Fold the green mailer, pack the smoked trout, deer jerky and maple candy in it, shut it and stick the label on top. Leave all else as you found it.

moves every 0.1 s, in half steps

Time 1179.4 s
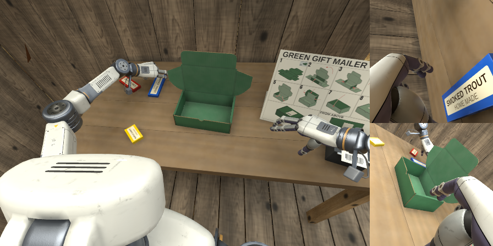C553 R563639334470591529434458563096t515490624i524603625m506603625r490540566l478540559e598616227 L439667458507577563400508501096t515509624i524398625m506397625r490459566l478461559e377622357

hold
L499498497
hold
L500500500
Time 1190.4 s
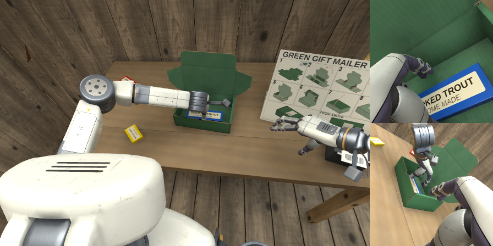C553 R563639334470591529434458563096t515490624i524603625m506603625r490540566l478540559e598616227 L501672398501600507486507401091t515506624i523400626m507400625r490460565l479461559e417600360

L488414485521518497500e462442488
L467424493519518500500
L441444503514518504500
L417466516509516508500
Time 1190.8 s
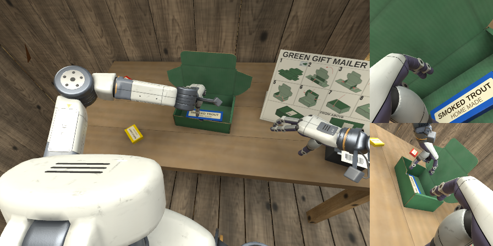C553 R563639334470591529435458563096t515490624i524603625m506603625r490540566l478540559e598616227 L494656396503598520473520406091t515506624i523400626m507400625r490460566l479461559e406589358

L402486524505512510500e408484485
L396496527501510513500e408488480
L396496527501510513500e408494478
L399496526503510511500e412500475
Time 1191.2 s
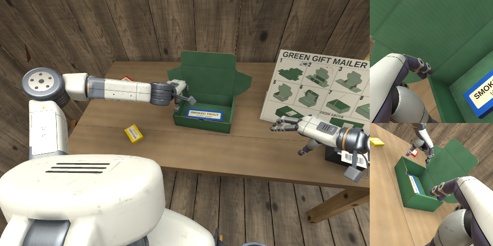C553 R563639334470591529434458563096t515490624i524603625m506603625r490540566l478540559e598617227 L473654402497597523464520409091t515506624i523400626m507400625r490460566l479461559e386587354

R500500500 L398498531501510513500e415502473
L401496537501510513500e422504470
L404498544501510513500e431508471
L409500551503510511500e442510473
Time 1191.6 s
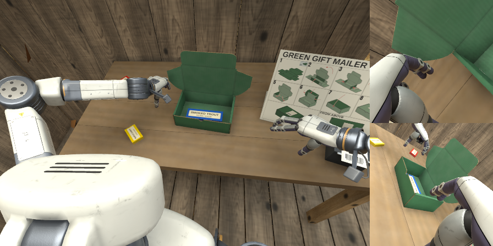C553 R563639334470591529435458563096t515490624i524603625m506603625r490540566l478540559e598616227 L452653409490596524456518412091t515506624i523400626m507400625r490460566l479461559e370588348

L413500559503510511500e450518478
L413502564503510511500e454532483
L415504565501510513500e462530486
L418506567503510514500e476518490
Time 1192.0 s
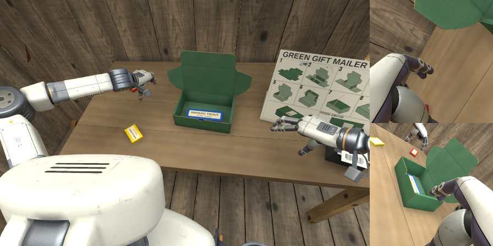C553 R563639334470591529435458563096t515490624i524603625m506603625r490540566l478540559e598616227 L436654420485595526449515415091t515506624i523400626m507400625r490460566l479461559e360593344

L420508571504510512500
L426514574504510512500e489528503
L429520576504510512500e496536510
L432526578504510512500e509528515
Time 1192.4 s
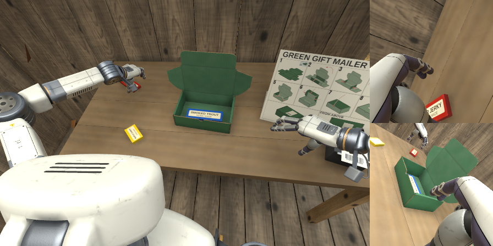C553 R563639334470591529434458563096t515490624i524603625m506603625r490540566l478540559e598616227 L417656437478593530441512420091t515506624i523400626m507400625r490460566l479461559e358598344

L436530580503510514500
L444532583503510514500
L448534583503512511500
L447538585503512511500
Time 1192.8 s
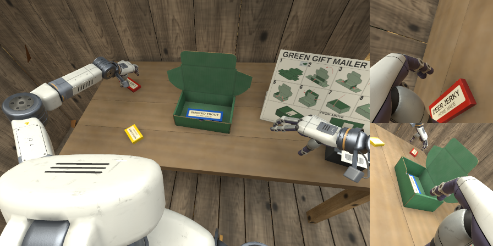C553 R563639334470591529434458563096t515490624i524603625m506603625r490540566l478540559e598616227 L405663454473590533434508425091t515506624i523400626m507400625r490460566l479461559e364605350

L451536578504510512500
L470524547
L489508517
hold
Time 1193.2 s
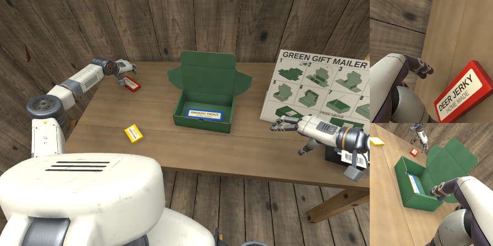C553 R563639334470591529434458563096t515490624i524603625m506603625r490540566l478540559e598616227 L398668465470588536431505428091t515506624i523400626m507400625r490460566l479461559e371612354

hold
hold
hold
hold
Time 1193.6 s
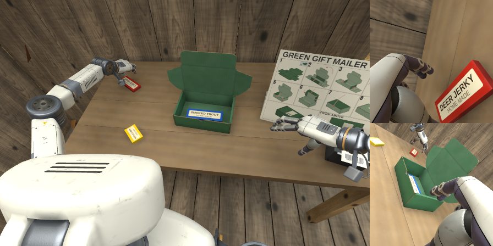C553 R563639334470591529434458563096t515490624i524603625m506603625r490540566l478540559e598616227 L398668465469588536431505428091t515506624i523400626m507400625r490460566l479461559e371612354

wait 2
L499500502
hold
L500500500
Lt500499500m500501500
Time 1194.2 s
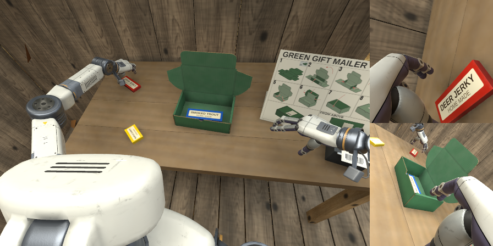C553 R563639334470591529434458563096t515490624i524603625m506603625r490540566l478540559e598616227 L398668465470588536431505428091t515506624i523400626m507400625r490460566l479461559e371612354

L498516499t500495500i500504500m500505500
L497540501
L497554501t500496500m500505500
L499552502t500496500i500503500m500505500
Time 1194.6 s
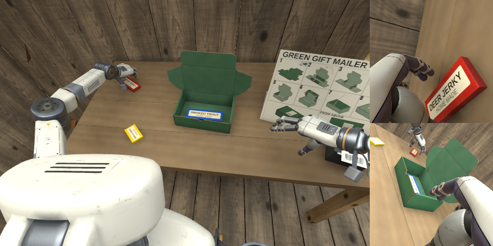C553 R563639334470591529434458563096t515490624i524603625m506603625r490540566l478540559e598616227 L397676465469588536431505428080t515501625i523405626m506406625r490460566l479461559e372616355

L499538502t500496500i500503500m500505500
L500524500t500496500i500503500m500505500
L501512498t500496500i500503500m500505500
Lt500496500i500503500m500505500
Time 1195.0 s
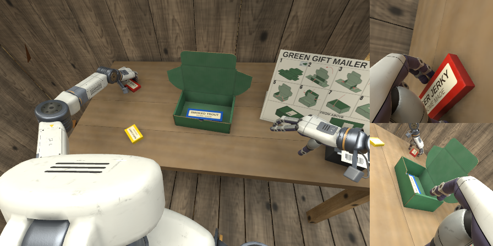C553 R563639334470591529434458563096t515490624i524603625m506603625r490540566l478540559e598616227 L397680465469588536431505428070t515496625i523409626m506412625r490460566l479461559e372619355

Lt500496500i500503500m500505500
Lt500496500i500503500m500505500
Lt500496500i501503500m500505500
Lt500496500i501503500m500505500
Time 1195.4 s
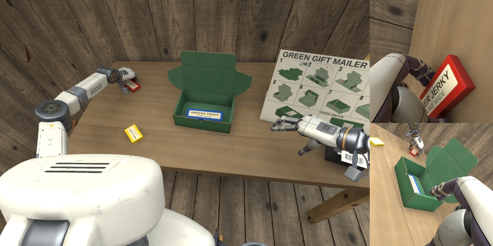C553 R563639334470591529434458563096t515490624i524603625m506603625r490540566l478540559e598616227 L397680465469588536431505428061t514491625i524412626m506418626r490460566l479461559e372619355

Lt501496500i500503500m500505500
Lt500496500i500503500m500505500
Lt500501500i500504500m500501500
hold
Li500504500
Li500504500
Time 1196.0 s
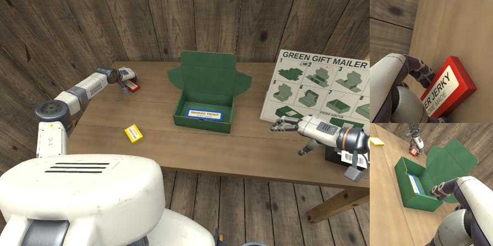C553 R563639334470591529434458563096t515490624i524603625m506603625r490540566l478540559e598616227 L397680465470588536431505428057t515491625i524418626m506421626r490460566l479461559e372619355

Li500504500
Li500505500
Li500505500
Li500505500
L500502488493500496500i500502500e494494499
L499500468482500487500t500494500i500503499m500503499e481494493
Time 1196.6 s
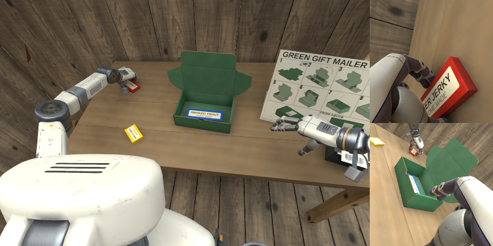C553 R563639334470591529434458563096t515490624i524603625m506603625r490540566l478540559e598616227 L398680464471589535431505428055t515491625i523422626m506421626r490460566l479461559e372618355

L498500454475500480500t501489500i500505499m500505499r500500497l500500498e469496485
L497500451473502479500t501486499i500507499m500507499l501500497e469500485
L499500452473502479500r500500497e474500486
L499500452473500479500t501487499i500508499m500507499r500500497l501499498
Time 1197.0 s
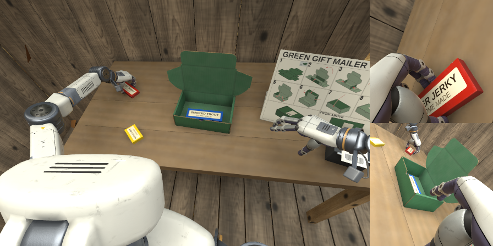C553 R563639334470591529434458563096t515490624i524603625m506603625r490540566l478540559e598616227 L398680454484597519431503428051t515489625i524423625m506422625r490460563l479461557e366618352

L497494451473500479500l501500498
L497486451473502479500r500500497l500500498
L499468464480502483500
L500446481t502487499i499507499r500499497l500500498
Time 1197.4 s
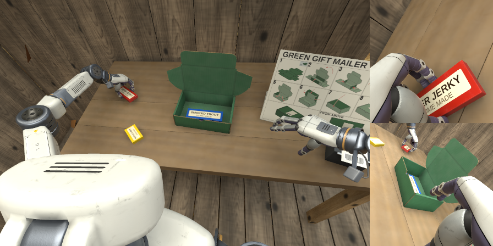C553 R563639334470591529434458563096t515490624i524603625m506603625r490540566l478540559e598616227 L398678445498600503430500428051t514489625i524423625m507423625r490460560l479460554e361618349

L500430496497500498500
L502426501r500499498l500499498
L500444500e501472498
L500472500e501482498
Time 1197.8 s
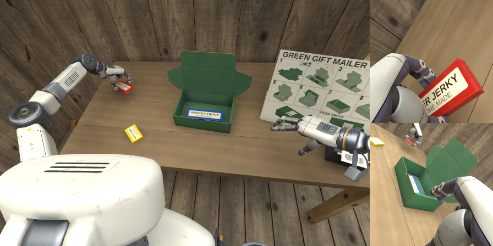C553 R563639334470591529434458563096t515490624i524603625m506603625r490540566l478540559e598616227 L398665443500600500430500428051t515489625i524423625m507423625r490459557l479460552e361612349

L500494500r499499499l500499499
hold
hold
L536492476504490498500r500498499
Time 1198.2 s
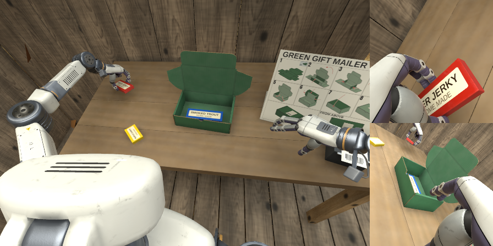C553 R563639334470591529434458563096t515490624i524603625m506603625r490540566l478540559e598616227 L398663443500600500430500428051t515489625i524423625m507423625r490458556l478458551e361611349

L573486451507480497500
L592480435509476494500e460464466
L592482435509476494500e475460472
L590484436509476494500
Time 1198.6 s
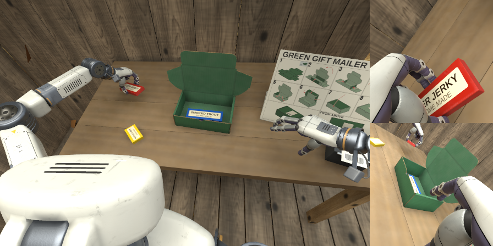C553 R563639334470591529434458563096t515490624i524603625m506603625r490540566l478540559e598616227 L412660434502600505441505420051t515489625i524423625m507423625r490457556l478458551e354605342

L592486435509476494500
L593484438509476494500
L593482438506476494500
L592484440506476494500e533474518
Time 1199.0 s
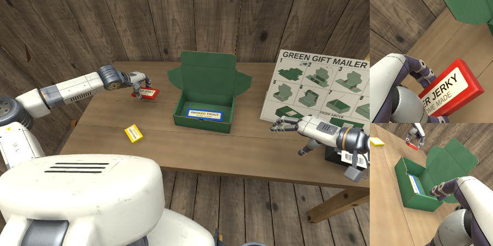C553 R563639334470591529434458563096t515490624i524603625m506603625r490540566l478540559e598616227 L434657419504599513457513411051t515489625i524423625m507423625r490457556l478458551e355600342

L594484441508476495500
L596486445508480495500
L598490453505484496500t500486498
L603494460502488497500e583482540
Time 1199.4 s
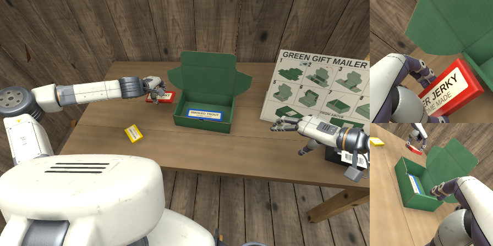C553 R563639334470591529434458563096t515490624i524603625m506603625r490540566l478540559e598616227 L454654408505598519471519406051t515489625i524423625m507423625r490457556l478458551e366596349

L606498467501492498500e594480538
L607500473501496498500e599484534
L608502475e600492529
L607502480e603496524
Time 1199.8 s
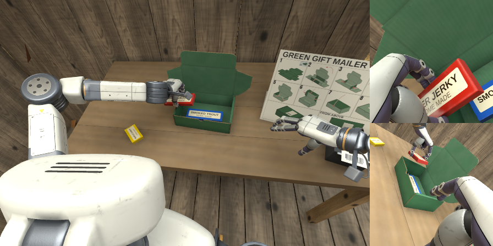C553 R563639334470591529434458563096t515490624i524603625m506603625r490540566l478540559e598616227 L476654402505598520474520406051t515489624i524423625m507423625r490457556l478458551e386592356

L607504480500500500500e604500518
L600512483496500502500e600506513
L589526485491500504500e593516509
L560550495481500504500e567532509
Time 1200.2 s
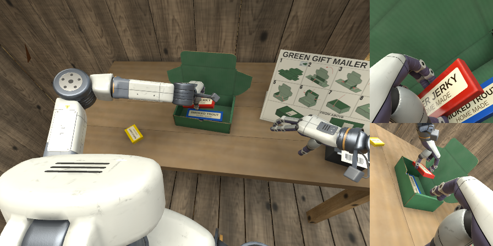C553 R563639334470591529434458563096t515490624i524603625m506603625r490540566l478540559e598616227 L495656399504598518474518405051t515489624i524423625m507423625r490457556l478458551e408594359

L528568504472500506500e541542509
L507568507475500506500e524538508
L501558506486500503500e513530506
L499548502494500501500e507524504
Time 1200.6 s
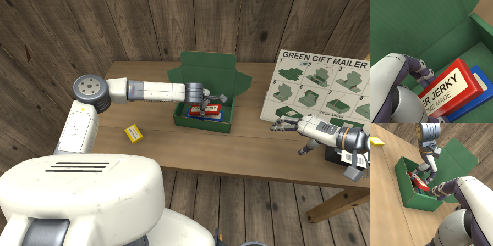C553 R563639334470591529434458563096t515490624i524603625m506603625r490540566l478540559e598616227 L501670399500600501474501403051t515489624i524423625m507423625r490457556l478458551e414601361

L500540500
L498524499
L498510499
hold
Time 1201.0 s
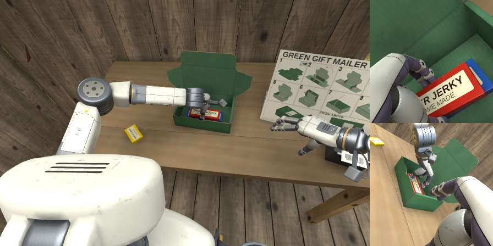C553 R563639334470591529434458563096t515490624i524603625m506603625r490540566l478540559e598616227 L501676398500600500474500403051t515489624i524423625m507423625r490457556l478458551e415604361

L500502500
hold
Lt501493500i500503500m500503500
Lt500499500i500499500m500500501
Lt500502500i500498500m500498500
Lt500504500i500496500m500496500
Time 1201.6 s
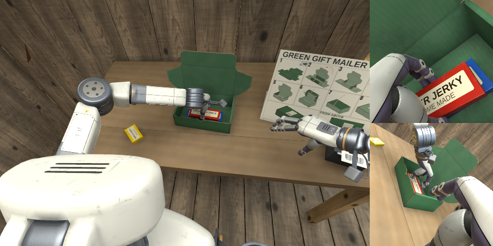C553 R563639334470591529434458563096t515490624i524603625m506603625r490540566l478540559e598616227 L501676398500600500474500403054t515491624i524422625m507422626r490457556l478458551e415604361

Lt500509500i500488500m500488499r500501502l500501501
Lt500517500i500480500m500479500r500504504l500501503
Lt500512500m500483500r500501505
Lr500501503l501501506
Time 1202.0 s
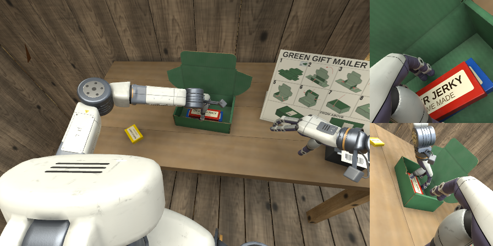C553 R563639334470591529434458563096t515490624i524603625m506603625r490540566l478540559e598616227 L501676398500600500474500403089t514506625i524403626m507402626r490459559l478459554e415604361

Lm499498500r500499504
Lr500500504l500500503
Ll500500502
Lr500500502
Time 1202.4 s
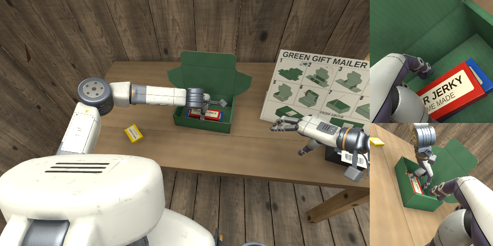C553 R563639334470591529434458563096t515490624i524603625m506603625r490540566l478540559e598616227 L501676398500600500474500403091t515506624i524401626m506400626r490459564l478460558e415604361

L498478496506500499500
L496442488517500496500t500499500r500501501l501501501
L489414479523502493500r500501501
L480410476526504493500e462444488
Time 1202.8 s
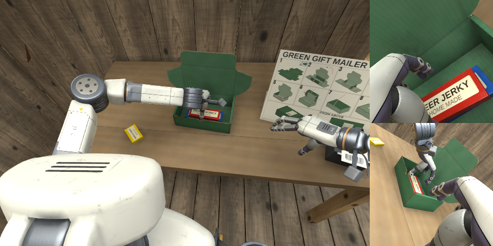C553 R563639334470591529434458563096t515490624i524603625m506603625r490540566l478540559e598616227 L500666397502599510474510404090t515505624i524401626m506400626r490460566l479461560e411599360

L457426475519510496500e437450487
L422454477507518500500e401466485
L398480479498526503500e375486481
L388492479492528505500e367494471
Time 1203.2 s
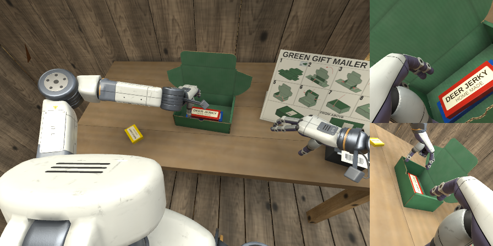C553 R563639334470591529435458563096t515490624i524603625m506603625r490540566l478540559e598616227 L486655392505598517463518409090t515505624i524401626m506400626r490460566l479461560e392591357

L389496478492528505500e366502461
L390496476492528505500e370510452
L387496477491530506500e372514441
L388494479491530506500e382518433
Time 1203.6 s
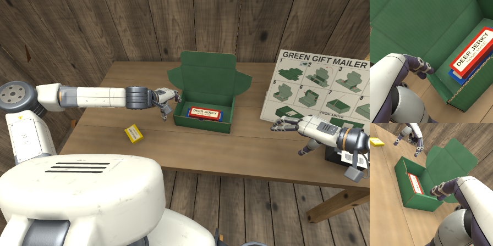C553 R563639334470591529435458563096t515490624i524603625m506603625r490540566l478540559e598616227 L463654387505599511444512418090t515505624i524401626m506400626r490460566l479461560e365593347

L388496479492528505500e390524427
L388496479492528505500
L389496478492530505500
L389496478493530507500
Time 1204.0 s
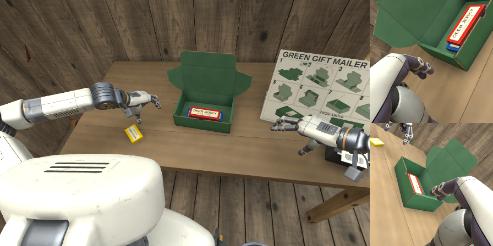C553 R563639334470591529435458563096t515490624i524603625m506603625r490540566l478540559e598616227 L439653382504600505428506431090t515505624i524401626m506400626r490460566l479461560e343600331

L392504480493528507500
L398520481494528506500
L424550486495522504500
L459586493
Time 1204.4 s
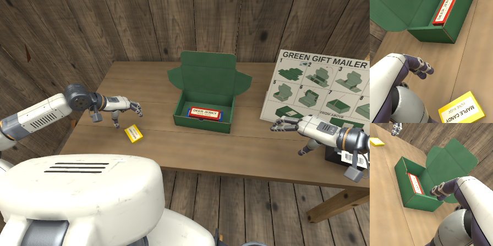C553 R563639334470591529435458563096t515490624i524603625m506603625r490540566l478540559e598616227 L420655378501600501417502444090t515505624i524401626m506400626r490460566l479461560e332610316

L488584497
L500546500
L502510501
hold
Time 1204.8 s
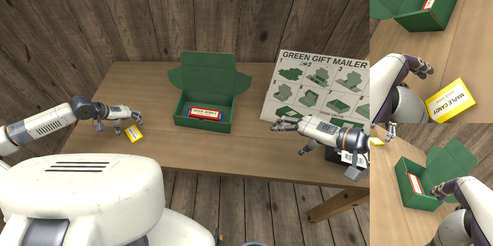C553 R563639334470591529434458563096t515490624i524603625m506603625r490540566l478540559e598616227 L417668378500600500416500446090t515505624i524401626m506400626r490460566l479461560e331612316

hold
L500526500500496500500t500495500i500505500m500504500
L498550499500492500500
L498556499t500496500i500504500m500504500e504500505
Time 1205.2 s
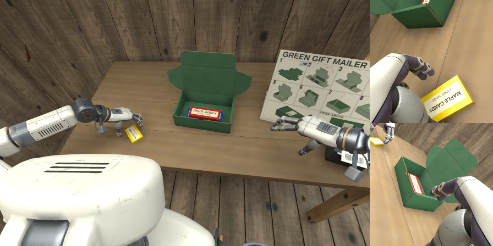C553 R563639334470591529434458563096t515490624i524603625m506603625r490540566l478540559e598616227 L417673377500600500417500443082t515501625i524405626m506403626r490460566l479461560e331613316

L500544500500498500500t500496500i500504500m500504500
L500530500t500496500i500504500m500504500
L500520500t500496500i500504500m500504500
Lt500496500i500504500m500505500
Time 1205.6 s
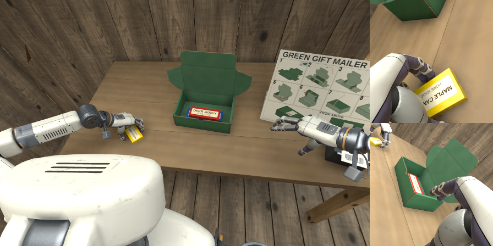C553 R563639334470591529434458563096t515490624i524603625m506603625r490540566l478540559e598616227 L417680377500600500418500443074t515497625i524409626m506407626r490460566l479461560e332613317

L500502500t500496500i500504500m500505500e498506499
Lt500496500i500504500m500505500e500510500
Lt500496500i500504500m501505500
Lt500496500i500504500m501505500
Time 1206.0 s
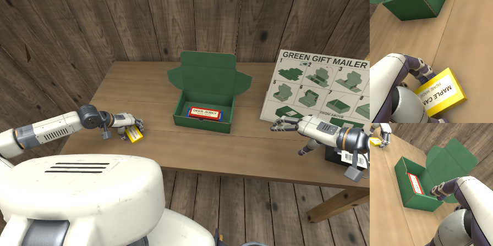C553 R563639334470591529434458563096t515490624i524603625m506603625r490540566l478540559e598616227 L417681377500600500418500443062t515492625i524415626m506414626r490460566l479461560e332614317

Lt500496500i500505500m500505500
Lt500496500i500505500m500505500
Lt500496500i500505500m500506500
Lt500496500i500505500m500506500
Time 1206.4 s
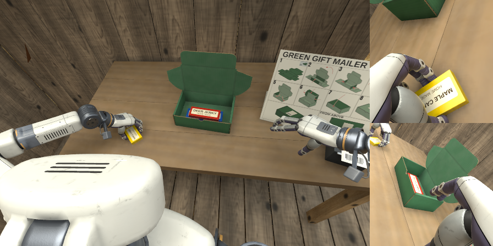C553 R563639334470591529434458563096t515490624i524603625m506603625r490540566l478540559e598616227 L417681377500600500418500443053t515488625i524421626m507421626r490460566l479461560e332614317

Lt500498500i500501500m500501500
Lt501493500i500502500m500502499r500500499l500499498
Lt501487498i499504499m500504498r500500497l501500497
Lt501486498i499506499m500506498l501500497
Lt500486498i499508499m500508498r500500497l501500497
Lr500500497
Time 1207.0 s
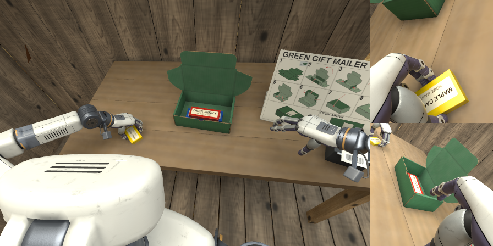C553 R563639334470591529434458563096t515490624i524603625m506603625r490540566l478540559e598616227 L417681377500600500418500443050t515486624i523421625m507421625r490460563l479461557e332614317

L500496500r500500497l500500498
L500478500r500500497l500500498
L500456500
L500444500r500499497l500499498
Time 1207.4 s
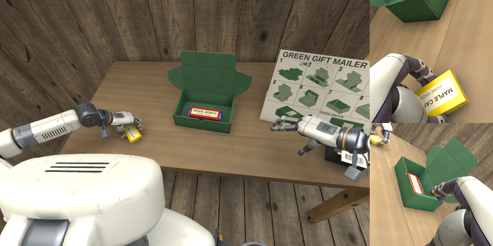C553 R563639334470591529434458563096t515490624i524603625m506603625r490540566l478540559e598616227 L417676377500600500418500443050t515486624i523422625m507421625r490460559l479461554e331614316

L500442500
L500442500
L500446500r499499499l500499499
L500466500
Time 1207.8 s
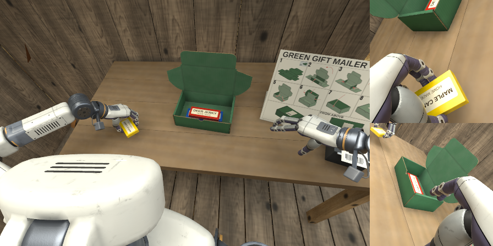C553 R563639334470591529434458563096t515490624i524603625m506603625r490540566l478540559e598616227 L417665377500600500418500443050t515486624i523422625m507421625r490459557l479460552e331613315

hold
Li500507499r500498499l500499499
hold
hold
L545496511503488499500
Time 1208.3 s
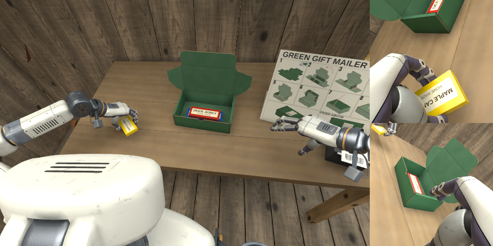C553 R563639334470591529434458563096t515490624i524603625m506603625r490540566l478540559e598616227 L417663377500600500418500443050t515486624i524422625m507421625r490457556l478458551e331613315

L591490521505478496500e545460571
L613488526506474494500
L612488525508474495500
L610488524508474495500
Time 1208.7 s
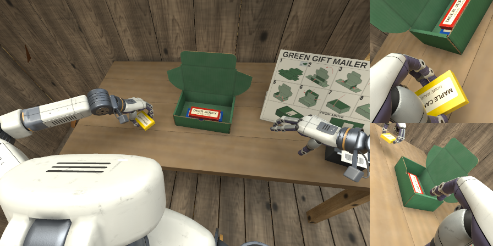C553 R563639334470591529434458563096t515490624i524603625m506603625r490540566l478540559e598616227 L434661382502600504427504431050t515486624i524422625m507422625r490457556l478458551e343604331

L607486525508474495500
L610488524506472494500e602470578
L612488525507472493500e607472570
L612488525509474494500
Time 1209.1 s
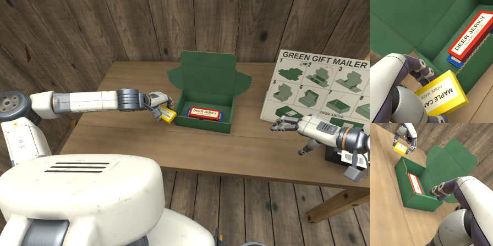C553 R563639334470591529434458563096t515490624i524603625m506603625r490540566l478540559e598616227 L460659388504599510444510418050t515486624i524422625m507422625r490457556l478458551e363598348

L609488526508474495500
L609488526508472495500
L609488526508472495500t502487499m499507499e627488535
L608490523506474494500e626494525
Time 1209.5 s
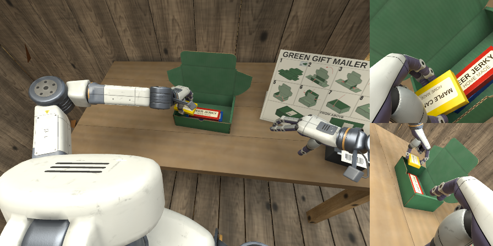C553 R563639334470591529434458563096t515490624i524603625m506603625r490540566l478540559e598616227 L483656394505599515461516409050t515487624i524422625m507422625r490457556l478458551e389596358

L603496524502476497500e623500515
L576520522489482503500
L548544518477488507500
L520556513475494506500
